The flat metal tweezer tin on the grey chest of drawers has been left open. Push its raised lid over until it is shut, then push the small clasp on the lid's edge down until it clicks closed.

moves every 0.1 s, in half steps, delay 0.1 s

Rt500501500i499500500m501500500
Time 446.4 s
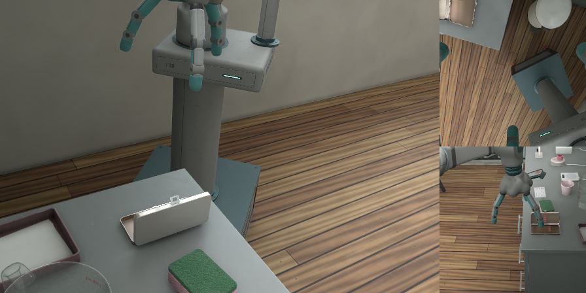C533 R488581449491599497468500595185t500394679i591553679m409553679e498495558

R500506487497496503500t500512500i490494500m510494500
R500514469495488506500
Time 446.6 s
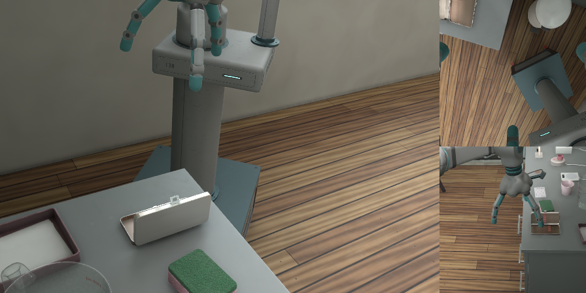C533 R487581448490599496467501594184t500398679i588551679m412551679e498495557

R501526449494480510500t500510499i491495499m509495499
R502534432491474514500t500507499i491495499m509495499
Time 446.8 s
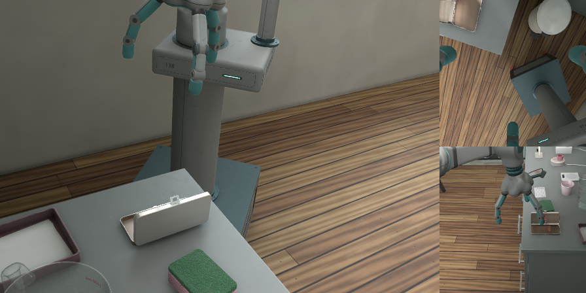C533 R487584443487599493460501592167t500407679i581547679m419547679e499497554

R503538424488472514500t500506500i492495500m508495500
R502538423487472515500t500506500i496497500m504497500
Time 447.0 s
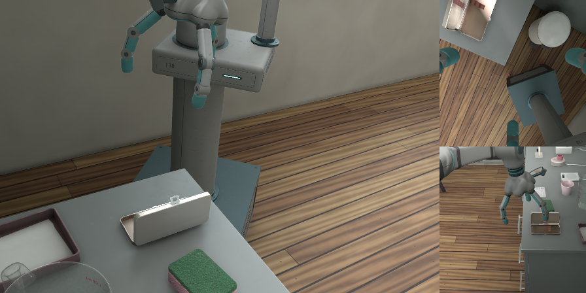C533 R488588434482598488450502587155t500411679i575543679m425543679e500499548

R500538422486472517500t500498501i495497501m505497501
R502540423486470517500t500509502i481489501m519489501
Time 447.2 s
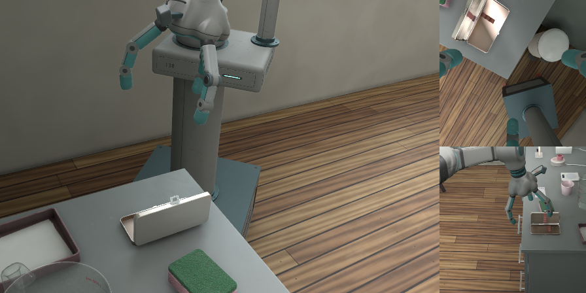C533 R487592426478596482441502581151t500413679i573542679m427542679e502502544

R502538423487470515500t500502500i499500500m501500500
R502540423487470515500t500505500i498499500m502499500
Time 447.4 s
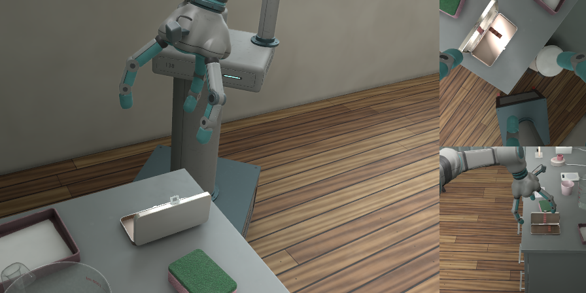C533 R487597417475594476433501574133t500418680i563536680m437536680e503505539

R501534430488474514500t500498499i510506499m490506499
R501528443488478511500
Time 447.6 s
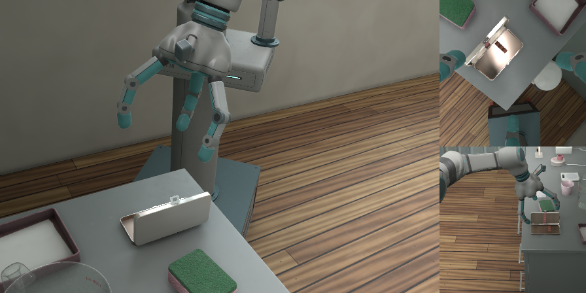C533 R487601409472591470425500567141t500417680i568539680m432539680e504508535

R500516463492486506500
R500506484495494503500
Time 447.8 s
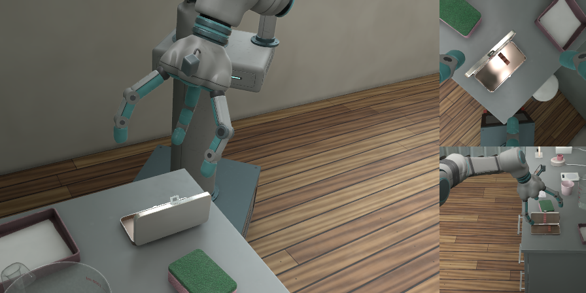C533 R487603405472590466422499562148t500416679i572542679m428542679e504510532

hold
hold
